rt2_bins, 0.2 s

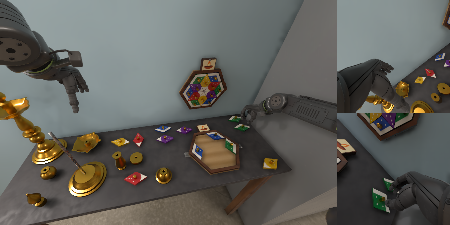R 551 -539 67, 0 0 -100, 100 9 0, 22, tips 13 22 105, 20 57 106, 6 57 105, -8 34 55, -18 33 50. L 502 140 343, -1 0 -100, -100 0 1, 81, tips 13 10 103, 18 -89 104, 3 -90 105, -11 -90 102, -24 -88 86. Base. Camera 142 -26 555, 74 -17 -65, -23 -97 0

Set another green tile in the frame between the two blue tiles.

0 127 128 120 129 130 128 199 128 131 127 128 126 128 128 126 128 128 128 128 128 128 128 128 128 128 128 128 128 0 128 128 128 128 128 128 128 128 128 128 128 128 128 128 128 128 128 128
